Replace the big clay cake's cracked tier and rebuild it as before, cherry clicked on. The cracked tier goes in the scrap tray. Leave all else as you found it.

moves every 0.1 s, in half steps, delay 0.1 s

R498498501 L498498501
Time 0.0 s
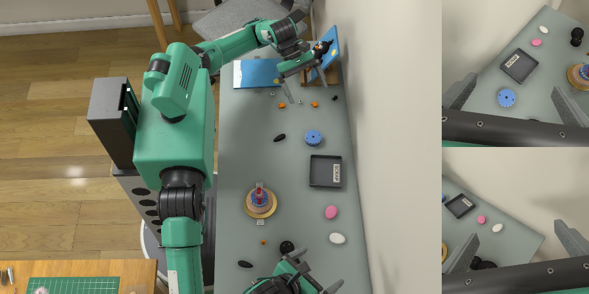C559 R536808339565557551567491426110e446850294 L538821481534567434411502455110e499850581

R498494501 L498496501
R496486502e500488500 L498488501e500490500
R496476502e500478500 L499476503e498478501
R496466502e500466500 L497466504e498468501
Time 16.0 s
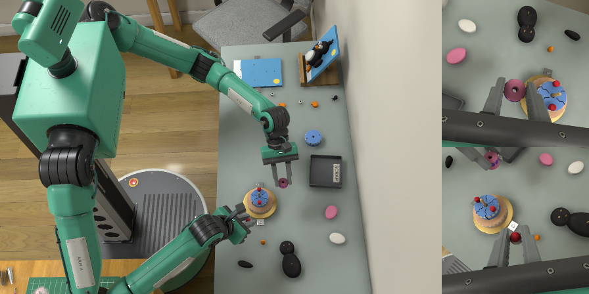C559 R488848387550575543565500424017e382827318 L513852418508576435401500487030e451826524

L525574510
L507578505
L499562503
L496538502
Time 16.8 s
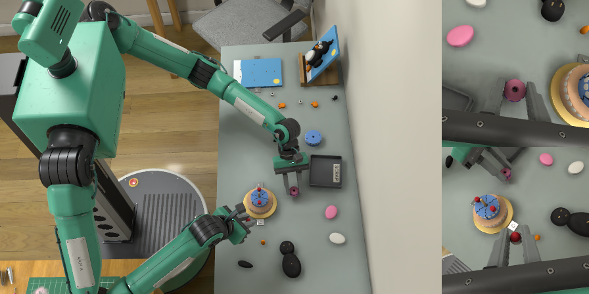C559 R488848387550575543565500424017e382827318 L523874420508575435401500487030e449828519

L499504503
L499512503
L498516501
L498514501
hold
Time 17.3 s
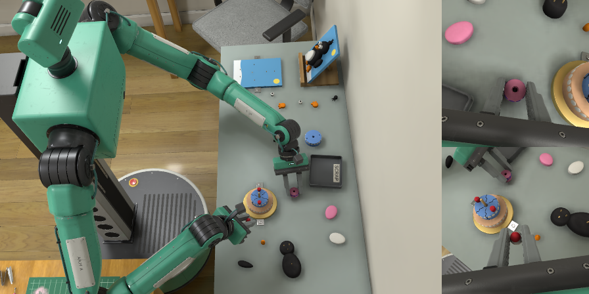C559 R488848387550575543565500424017e382827318 L523877420508576435401500487030e449828518

hold
hold
L496498502500500500515
hold
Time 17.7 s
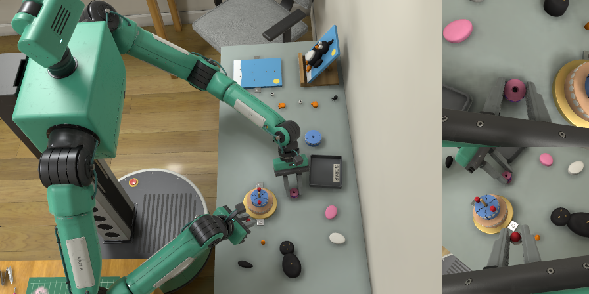C559 R488848387550575543565500424017e382827318 L523878420508575435401500487030e449829518

hold
L499498503
L498492505
L497480508e499502503
L495462513
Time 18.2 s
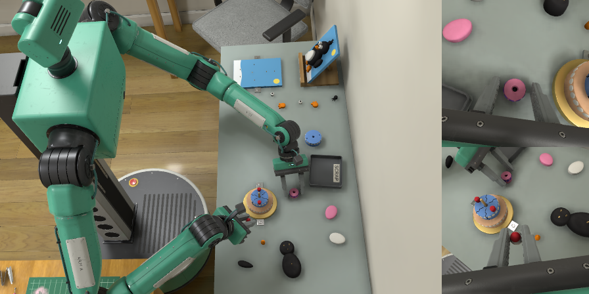C559 R488848387550575543565500424017e382827318 L523877421508576435401500487045e448829519

L491444518497500499500
L476438520
L455446517
L435454512498500501535
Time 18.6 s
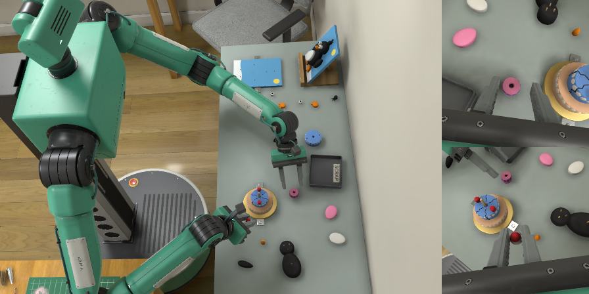C559 R488848387550575543565500424017e382827318 L520867424509575434401500487045e448829525

L419460508
L417464507497500499500e466522536
L419466506
L430474503498502501500
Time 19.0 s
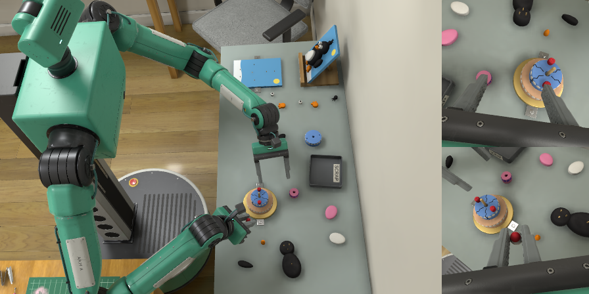C559 R488848387550575543565500424017e382827318 L504858426509574434401500486080e442833535

L449490496498502501500
L468504489
L484514485
L495514489
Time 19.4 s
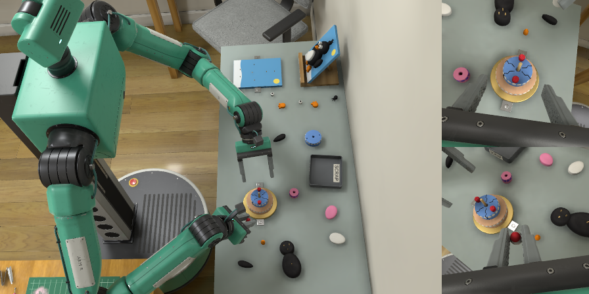C559 R488848387550575543565500424017e382827318 L493855425509573433401500487080e438835538

L498508496
L498500501
hold
hold
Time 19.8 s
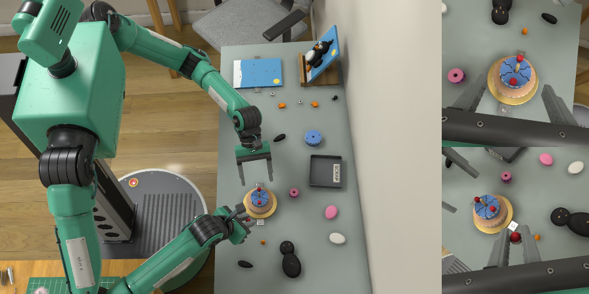C559 R488848387550575543565500424017e382827318 L492858423509573433401500487080e437836536

L499506494
L499516485
L500528473
L501536466
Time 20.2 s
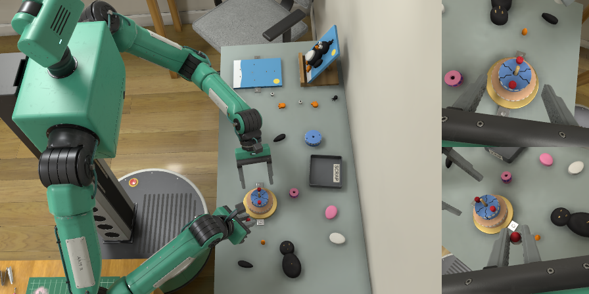C559 R488848387550575543565500424017e382827318 L492860421508573433401500487080e437836535

L502534468
L502526477
L500518482
L499512489
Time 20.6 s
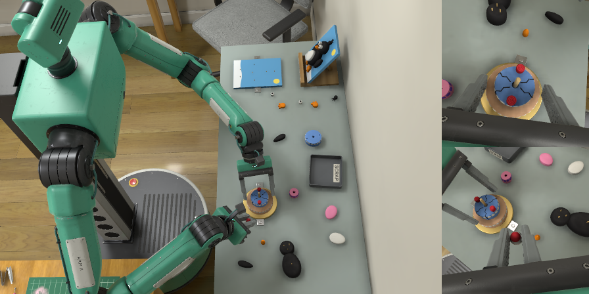C559 R488848387550575543565500424017e382827318 L493867414508573433401500487080e437838528

L500506496
hold
L498498501
L498498501499500498474
